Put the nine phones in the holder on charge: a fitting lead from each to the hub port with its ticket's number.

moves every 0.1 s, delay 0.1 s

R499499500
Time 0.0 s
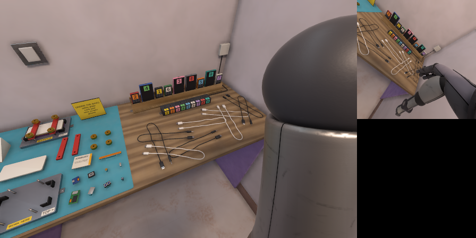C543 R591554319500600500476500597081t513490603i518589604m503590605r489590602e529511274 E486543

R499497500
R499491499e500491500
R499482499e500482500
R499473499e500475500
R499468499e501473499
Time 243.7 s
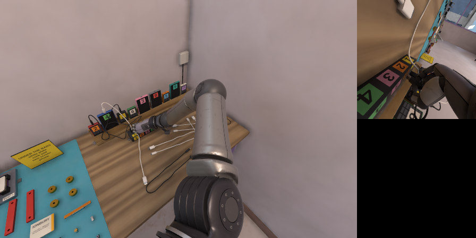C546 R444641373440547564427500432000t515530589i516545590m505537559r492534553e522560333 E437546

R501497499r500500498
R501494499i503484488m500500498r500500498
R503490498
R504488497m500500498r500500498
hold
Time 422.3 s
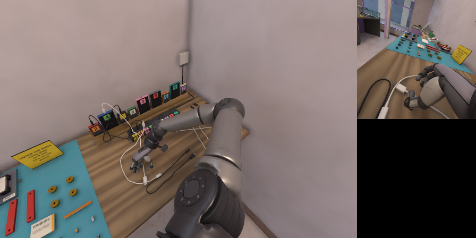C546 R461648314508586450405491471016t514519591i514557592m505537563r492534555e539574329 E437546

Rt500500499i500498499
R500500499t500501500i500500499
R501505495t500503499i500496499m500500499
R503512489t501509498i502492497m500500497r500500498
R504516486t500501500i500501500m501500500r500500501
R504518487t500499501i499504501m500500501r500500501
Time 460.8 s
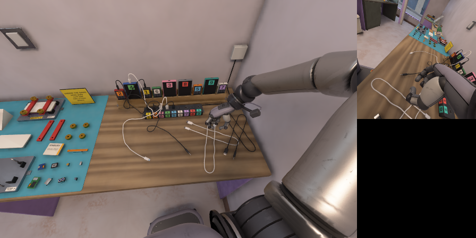C553 R536615326502594467401507514008t514525590i515554592m505536562r492534555e569523286 E485553

Re462487510
Re460489511
Re462492511
hold
hold
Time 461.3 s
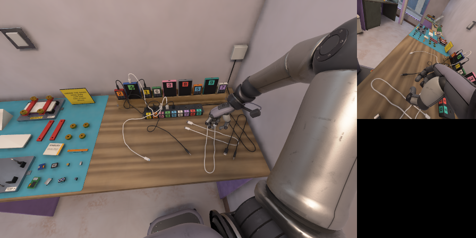C553 R537616326502594467401507514008t514525590i515554592m505536562r492534555e554519291 E485553

hold
hold
hold
hold
R501513496500497502500e504509507
R507528492500495504500e512519514
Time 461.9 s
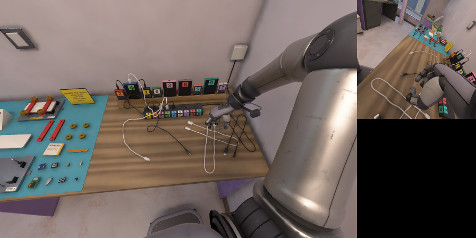C553 R536616326502594467401507514008t514525590i515554592m505536562r492534555e553519291 E485553

R525543490e521529517
R543548490500500501500
R554548490500503498500
R554543491500504497500
R544536492
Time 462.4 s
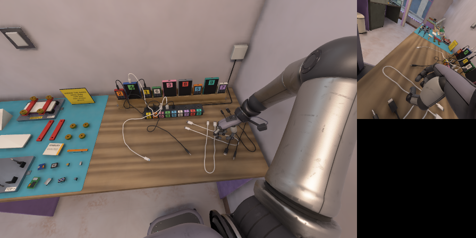C553 R551634322500594466401505512008t514525590i515554592m505536562r492534555e565533297 E485553

R532529495500502497500
R518518497
hold
hold
R499499499501500500500
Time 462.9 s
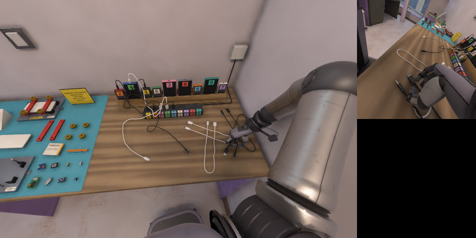C553 R562644320502594466401507514008t514525590i515554592m505536562r492534555e569540299 E485553

hold
hold
R501507495500499500500
R504515491
R504519489e505514504
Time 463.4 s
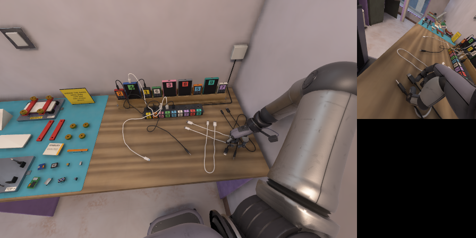C553 R563645319502594467401507514008t514525590i515554592m505536562r492534555e571541299 E485553

R503519490e504514504
R501515494
R499512497
R499508499
R499505499
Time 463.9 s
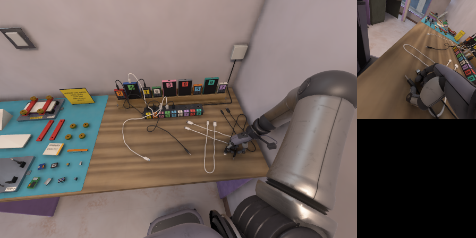C553 R564652316502594467401507513008t514525590i515554592m505536562r492534555e572545300 E485553

hold
hold
hold
Rt500505500i500495500
hold
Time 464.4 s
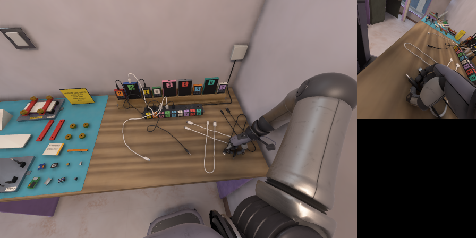C553 R564654316502594467401507513007t514525590i515554591m505536562r492534555e572546300 E485553

Ri500495500
Rt500502500i500495500
Rt501502498i501496498
Rt502512492i503487491m500500498r500500498
Rt503521485i505481484m500500497
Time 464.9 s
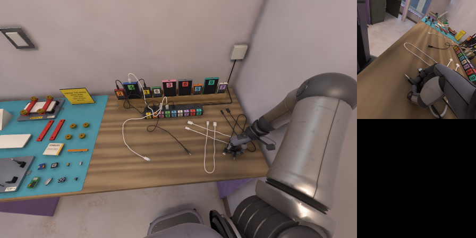C553 R564654316502594467401507513000t515529590i515548591m505536562r492534555e572546300 E485553

Rt504521485i505480484r500500497
R499497500t503519489i504482488m500500497
R499493500t502514493i503486492r500500498
R499487499t501510495i502489494m500500497r500500498
R500481499t502509495i502490494r500500498
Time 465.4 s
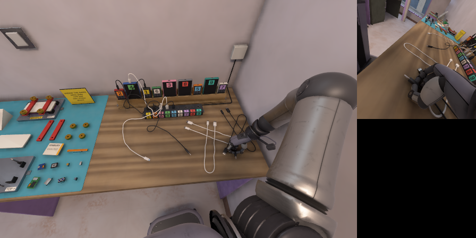C553 R564653317502594467401507513000t514531589i516547591m506537558r492534552e572545300 E485553

R500481499m500500497r500500498
R499487499
Rm500500498r500501498
hold
hold
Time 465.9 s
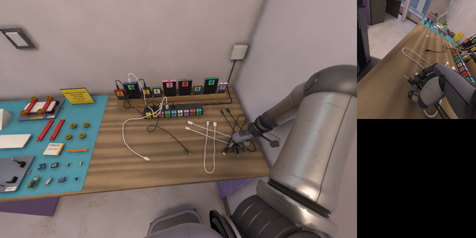C553 R564647316502594467401507513000t514531589i516547591m506537554r492534549e571541298 E485553

R493489501498504500500m500501499r500501499
R487480503496510500500
R479477505492524500500
R475481507487537500500e490485498
R473487508482546501500t503511495i502489493r500501499
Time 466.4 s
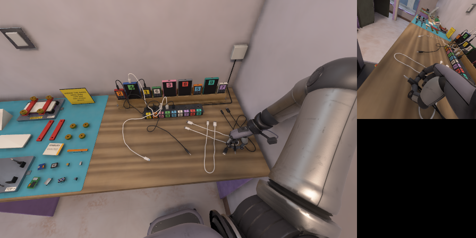C553 R558641318493591459407509536000t514531589i516547591m506538553r492536547e569536297 E485553

R473490510479549502500t503514493i502486491
R473493510478549505500t503516491i503485489
R474494511477549507500t503518489i504483487
R475495511476548509500t504520487i505481485e499499500
R477495512475547510500t504522485i505479483e498500501
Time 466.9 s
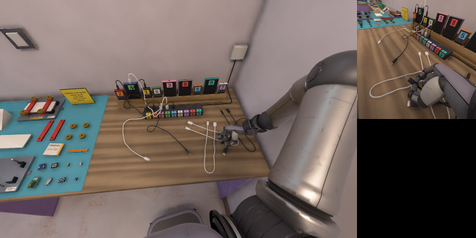C553 R545637322451572451454526585000t515531589i516546591m506538553r492537547e567534297 E485553

R478496512474546512500e499501501
R480496513473545513500t504523484i505479483e499501501
R482496514472544514500e499502502
R484496515471543515500e498501502
R486495516470542517500e498501502
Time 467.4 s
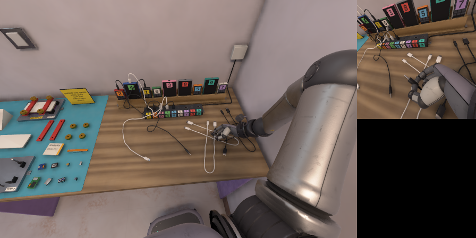C553 R535635329413542475505559580000t514531589i516546591m506538553r492537546e566534298 E485553

R488494518470541518500e497501502
R490493519470541519500e496500502
R492493521469540520500
R494492522469539521500
R497491525469539522500
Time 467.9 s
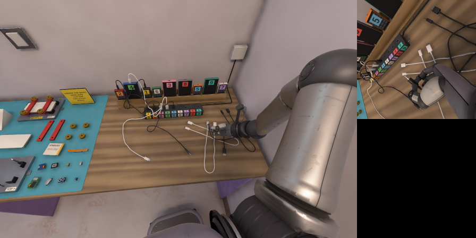C553 R531631339402514517520590540000t514531589i516546591m506538553r492537546e564534298 E485553

R500489527469539523500
R502488529469538524500
R506486532470537525500e495496500
R509486534471537527500e496497500
R512484537472537529500
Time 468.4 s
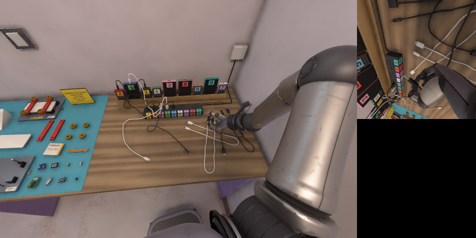C553 R534625355428501570488598485000t514531589i516546591m506538553r492537546e563532298 E485553

R514484540474537531500t505522485i505480484
R518483543475536533500t504518489i504483488
R521482545476535535500t503518489i504482488
R524482547478533537500t502514492i503486491m500501499e506512504
R526482550480531539500t502511494i503488493e507518507
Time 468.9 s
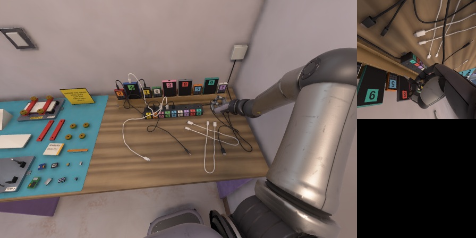C553 R543618375473509596431568474000t514531590i516546591m506538553r492537546e565534298 E485553

R528482552482529541500t502512494e507524510
R529483553483526542500t502513493i503487492
R527486552486522539500t503516491i504484490
R524490549489517533500t503518489i504482488m500499501
R518496541493510522500t504520487i505481485
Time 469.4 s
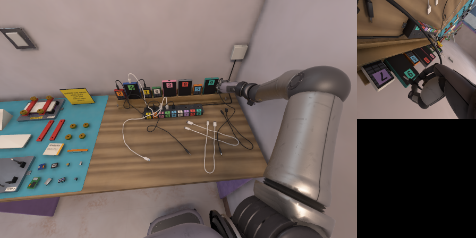C553 R557613399500525597401512496000t514531590i516546592m506538552r492537546e567548304 E485553

R511500531t504523484i505479482
R505501518t505524482i506477480
Rt505523484i505479483
Rt504519488i504482487m500501499
R499499499t503515491i503485490m500501498r500501499
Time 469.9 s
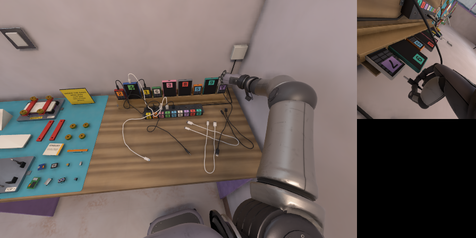C553 R560613407500528596400502500000t513531590i516546592m506538553r492537546e565557307 E485553

Rt503512494i503488493r500500499
R499499499m500499500
Rt503513493m500500501r500500501
hold
R499498498
R499497498
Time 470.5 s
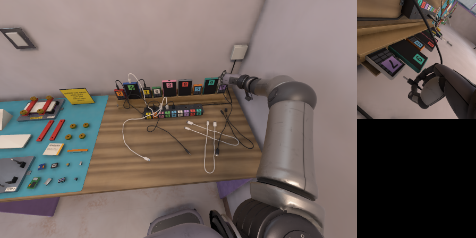C553 R560613407501528596400503500000t514531590i515546592m506538552r492537546e564557307 E485553

hold
hold
hold
R500502498502501504500
R500504497505502507500
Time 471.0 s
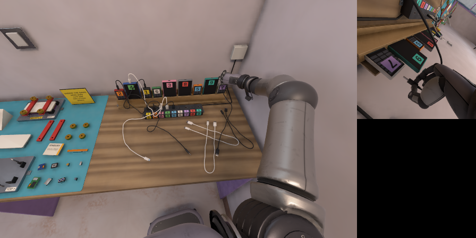C553 R560613407501527596400502500000t514531590i515546592m506538552r492537547e565557307 E485553

R500505497506502508500
R500504497506501507500
R500502497504501505500
R499500498
R499499499501500501500
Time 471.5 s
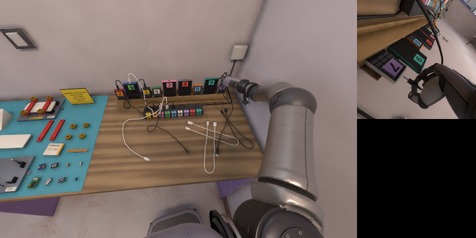C553 R560615406501520598400492502000t514531590i515546592m506538552r492537547e567561306 E485553

hold
hold
R499499499
R499500499500501499500t502511494i502489493r500499500
R499502499t502511495i502490494
R499503499501501500500t502510495
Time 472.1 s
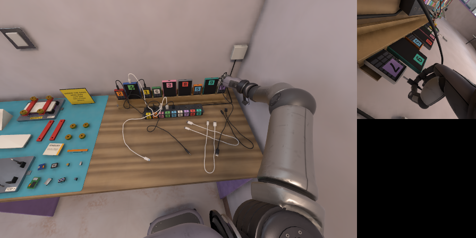C553 R560615407501520598400492502000t514531590i516546592m506538552r492536547e567561306 E485553

R499504499500503501500
R499505499500505501500i501491494
Ri501490494
Rt504512494i502488493
Rt504514493i503487492
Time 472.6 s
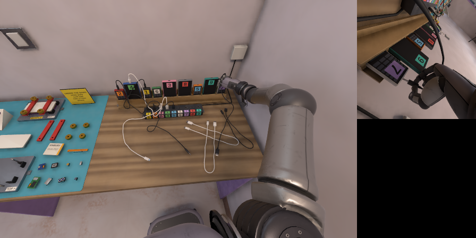C553 R560616407505519598401491506000t512530590i515546592m506538552r492536547e567562307 E485553

Rt504515492i503486491
Rt505517490i504485489
Rt506518489i504483488
hold
hold
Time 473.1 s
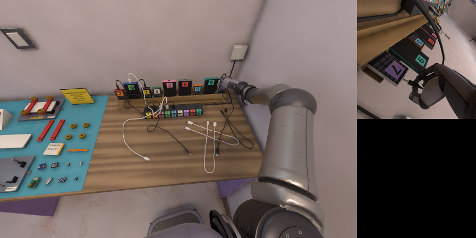C553 R560616407505520598401491507000t511531590i516546592m506538552r492536547e568562307 E485553

R499501500
R499499500499498500500
R500498500499496500500
R500496500500496500500
R499497499500497499500t505516491i503485490
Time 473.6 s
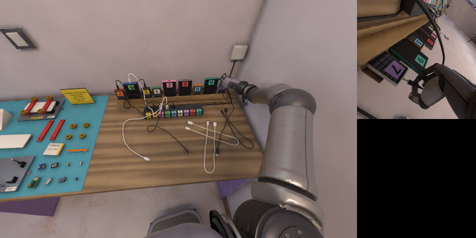C553 R560616407502520598400491503000t512531590i516545592m506538552r492536547e567562306 E485553

R499497499t504512494i502489494
Rt503509496i501492496
R499498499i501492495
hold
hold
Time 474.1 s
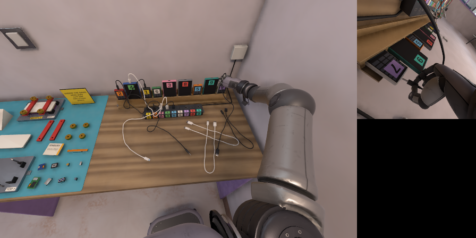C553 R560615407500520598400492502000t512530591i515546592m506538552r492536547e567562306 E485553

R499498499497501505500
R500498499494502509500
R500497500492503511500
R500497500493503510500
R499498499495502507500
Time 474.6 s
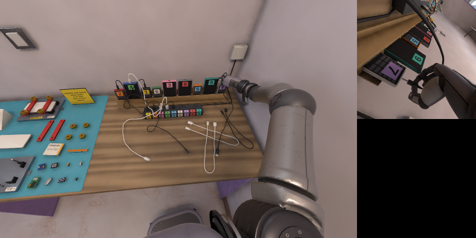C553 R560615407500528596402481506000t512530591i516546592m506538552r492536547e567562306 E485553

hold
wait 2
R500499499
hold
R500501499
R500502499
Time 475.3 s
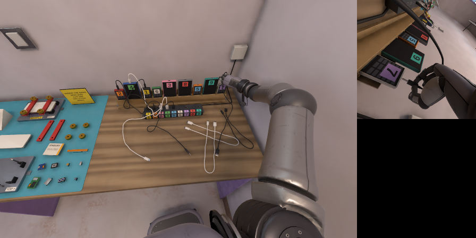C553 R560615407500530595403478507000t512530591i516546592m506538552r492536547e568562306 E485553

R499504499
R499504499
R499503499
hold
Rt503512494i502489493
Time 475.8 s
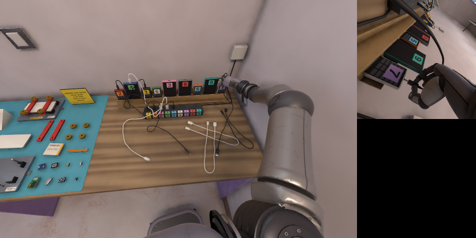C553 R561617407500530595403478507000t512530591i516546592m506538552r492536547e567563307 E485553

Rt504514493i503487492
R499501499t504515491i503485490
Rt505519488i504482487
R498503499500505499500t506523484i505479483e498496502
R498505500501509499500t506523483i505479482
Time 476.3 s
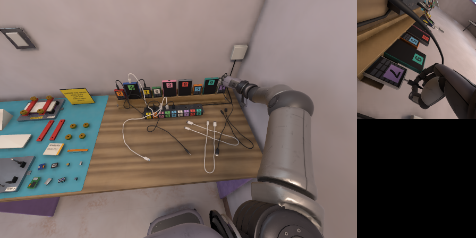C553 R561617407501530595403478508000t512531590i516546592m506538552r492536547e567563307 E485553

R498506499501509500500
R499508500501505501500
R500509500501502503500
R500510501501501503500
R500509500501501504500
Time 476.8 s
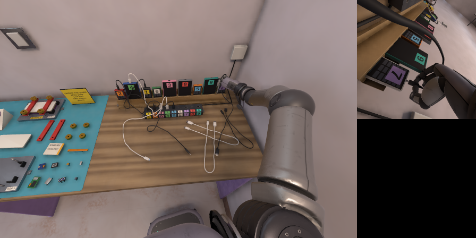C553 R561618407508527596404475515000t510532590i516546592m506538552r492536547e568563307 E485553

R500510500501501504500
R500512500501500504500
R501513500500500503500
hold
hold
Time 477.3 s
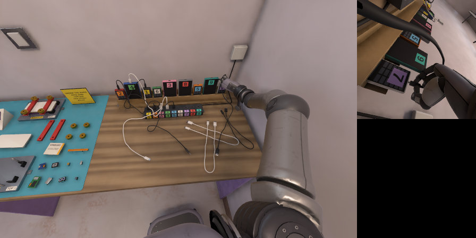C553 R561619408506525597406468514000t508533589i516546592m506538552r492536547e568567308 E485553

hold
R501511501
R501513502
R502515502
R502516502
hold
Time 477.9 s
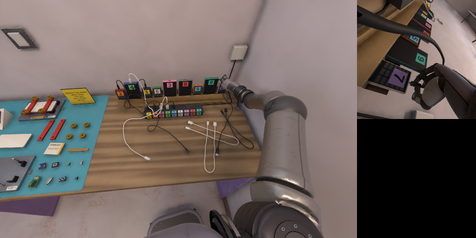C553 R561620408506525597406468514000t507534588i516546591m506538552r492536547e567569309 E485553

Rt511520486i505478482
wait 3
Rt512518489i505480485
Rt511516491i504482487
Rt511514493i504483489
Rt511513493i504484490
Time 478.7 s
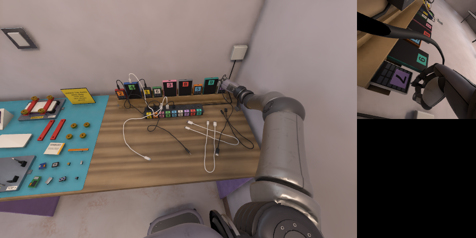C553 R561621408505525597406468514000t506534588i516546592m506538552r492536547e567569309 E485553

Rt510513493i503485490
Rt509513494i503485491
Rt509512494
Ri503486491
hold
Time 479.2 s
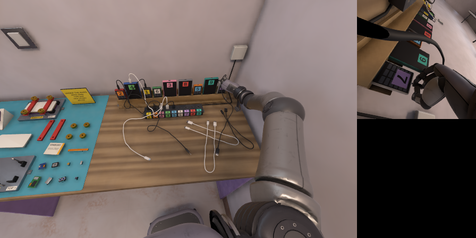C553 R561621408506525597406468514000t507533589i516546593m506538552r492536547e567569308 E485553

R501508501
R500503500
R500498499i503485490
R500496499t508508496i502490493m500499503r500499502
R500496499t506500499i500499497m500498506r500499504
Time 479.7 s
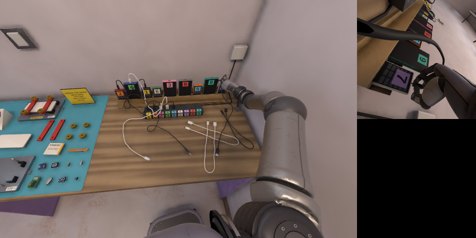C553 R561621407506526596406469514000t509533590i516546592m506538552r492536547e568567307 E485553

R499495499497499496500t505494501i499506499m500499509r500500506
R498492500494497493500t504494501i498507500m500499507r500500506
R498489500492496491500t503494501i498506500r500499504
R497488500492496490500t501497500i498506500r500499503
R497488501491496490500t500499500
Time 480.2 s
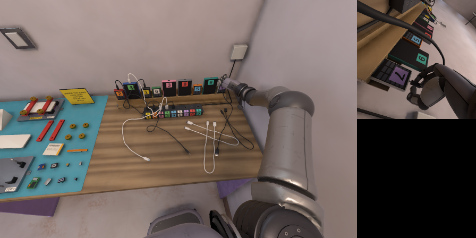C553 R561619407505533594403477513006t515525591i515552591m506536562r492534554e567561306 E485553

R496488501491496490500t500501500r500499501
R496487501491496490500i499504501
R496487501492497491500t500504500i499503501
R496489502495498494500t500505500i500501501
R496493501497499497500
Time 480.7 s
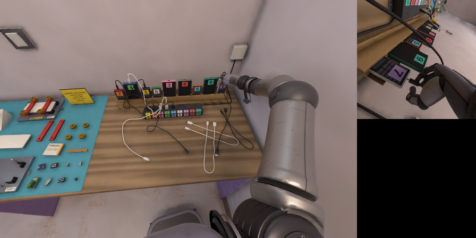C553 R561615407505544590401493509005t515527591i515554591m506536562r492533556e563555307 E485553

Rt500503500
R500499499
Rt500502500
Rt500502500
Rt500503500
